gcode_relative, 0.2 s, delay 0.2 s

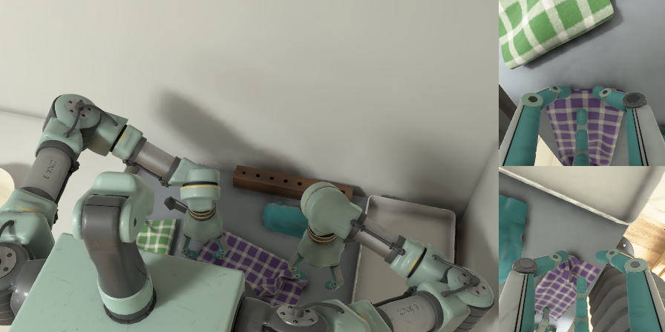R 371 -233 83, 0 -4 -100, -99 16 -1, 50, tips 0 -33 147, 28 16 146, -29 16 146. L 413 35 16, 0 0 -100, 98 22 0, 39, tips 0 28 146, 24 -14 146, -24 -14 146. Camera -302 -239 1205, 63 15 -76, 24 -97 0

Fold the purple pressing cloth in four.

T1 G91 G1 X0.0 Y0.0 Z0.0 A0.0 B0.0 C0.0 S49.6
T2 G91 G1 X-0.5 Y-1.4 Z1.7 A0.0 B0.0 C0.0 S10.8
T2 M100 (thumb) 0.0 -12.4 -5.2
T2 M100 (index) -16.7 9.7 -7.3
T2 M100 (middle) 17.0 10.8 -7.2
